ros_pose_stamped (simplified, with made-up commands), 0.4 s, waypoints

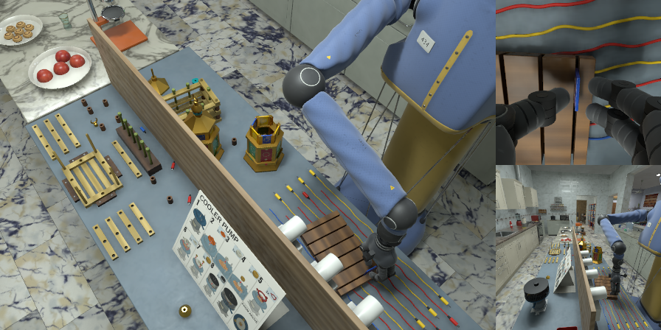R 575 344 875, 0 6 -100, 8 99 6, 17, tips 0 -21 176, 15 19 178, -15 19 178. Base. Camera 1185 537 2202, -30 -47 -83, -85 53 0
pose: {position: {x: 0.5749, y: 0.3441, z: 0.8749}, orientation: {x: -0.042, y: -0.999, z: -0.030, w: 0.003}}
gripper: {position: 0.0174}
thumb: {thumb_x: 0.0000, thumb_y: -0.0206, thumb_z: 0.1765}
index: {index_x: 0.0152, index_y: 0.0194, index_z: 0.1780}
middle: {middle_x: -0.0152, middle_y: 0.0191, middle_z: 0.1777}
base: {forward: 0.0000, left: 0.0000, turn_left: 0.000}

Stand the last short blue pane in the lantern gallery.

pose: {position: {x: 0.5749, y: 0.3445, z: 0.8611}, orientation: {x: -0.043, y: -0.999, z: -0.030, w: 0.002}}
gripper: {position: 0.0170}
thumb: {thumb_x: 0.0000, thumb_y: -0.0205, thumb_z: 0.1764}
index: {index_x: 0.0152, index_y: 0.0187, index_z: 0.1779}
middle: {middle_x: -0.0152, middle_y: 0.0192, middle_z: 0.1777}
